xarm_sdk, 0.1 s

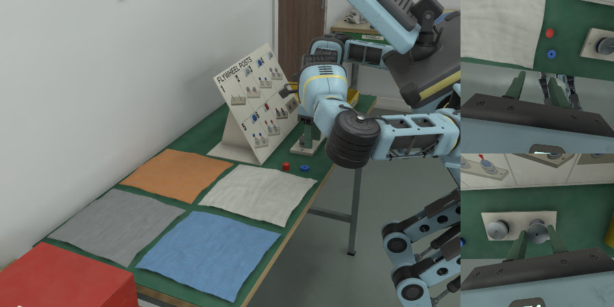R 425 -160 65, 11 -3 -99, -15 -99 1, 41. L 442 114 124, 1 -1 -100, -42 -91 0, 47. Base. Camera 498 1353 721, 13 -88 -46, -99 -12 -4
right.set_servo_cartesian([425.5, -159.6, 64.9, 179.2, -6.7, -8.3])
right.set_gripper_position(319)
left.set_servo_cartesian([441.9, 114.0, 123.8, 179.8, -0.6, -25.0])
left.set_gripper_position(362)
base.move(0.0, 0.0, 0.0)

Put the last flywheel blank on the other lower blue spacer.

right.set_servo_cartesian([425.5, -159.6, 55.9, 179.2, -6.8, -8.3])
right.set_gripper_position(281)
base.move(0.0, -0.2, 0.0)
